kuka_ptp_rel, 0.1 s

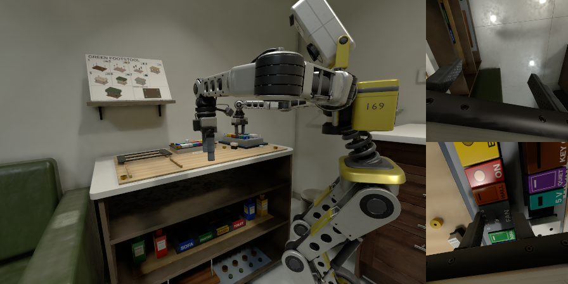R joints 81 38 -76 56 -100 93 44, 575 -324 878, 0 0 -100, -45 -89 0, 43. L joints 100 74 -97 107 -86 92 -107, 403 364 927, 0 0 -100, -65 76 0, 110. Torso joints 355. Base. Camera 68 889 1075, 51 -84 -18, -86 -51 -4

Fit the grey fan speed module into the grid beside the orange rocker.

R: PTP_REL {A1 -0.11, A2 0.15, A3 0.01, A4 0.29, A5 -0.02, A6 -0.20, A7 -0.39}
R: GRIP(52.9)
